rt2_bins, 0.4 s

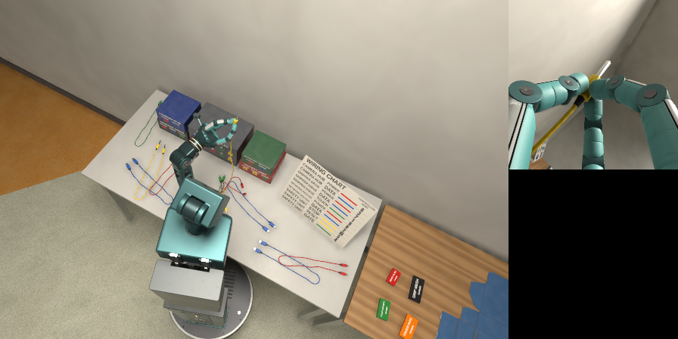R 458 -26 1429, 28 -75 60, -91 -1 41, 6, tips 0 -14 152, 4 3 148, -13 7 152. Base. Camera -265 -141 2449, 47 0 -88, 15 -99 8

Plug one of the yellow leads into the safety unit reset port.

0 127 129 134 126 126 126 255 128 127 128 128 128 128 128 128 128 128 128 128
